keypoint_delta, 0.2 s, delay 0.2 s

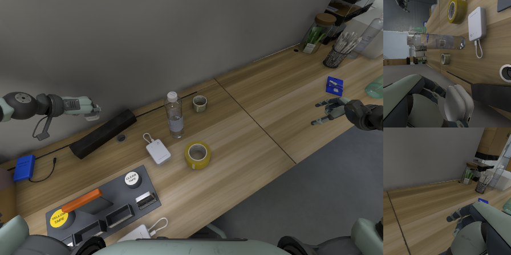R 402 440 349, -50 82 28, 50 1 86, 48, tips 12 -2 105, 12 81 105, 5 37 62, -9 34 55. L -358 489 400, -12 82 56, -98 0 -21, 27, tips 13 -12 104, 13 -66 105, 5 -38 53, -8 -35 47. Base. Head 0 56. Camera 1423, 0 83 56, 100 0 0

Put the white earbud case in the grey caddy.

R500500500502500504497500496t500500500i500500500m500499499r500500500 L450496473480500478443500490t501488498i501513498m500500500r500500500 B500500500 E500499
